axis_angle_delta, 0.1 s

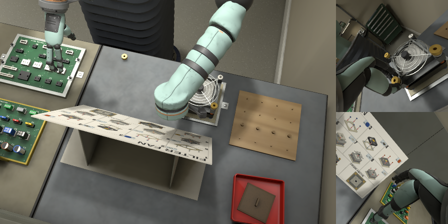R 463 15 244, 0 0 -100, 100 0 0, 81, tips 13 -10 103, 18 89 104, 3 90 105. L 441 311 96, 0 -2 -100, 99 13 0, 13, tips 13 -26 104, 20 -52 105, 6 -51 105. Base. Camera 841 386 933, -38 -10 -92, -25 97 0

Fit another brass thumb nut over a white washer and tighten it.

right position: 0.0 0.0 0.0; rotation: 0.68 -0.71 0.18 0.1
left position: 0.0 0.0 0.0; rotation: 0.01 -0.01 -1.00 29.0; gripper: 0.1; thumb: 0.0 -0.3 -0.1; index: 0.0 0.2 -0.1; middle: 0.0 0.1 -0.1
base: 0.0 0.0 0.0
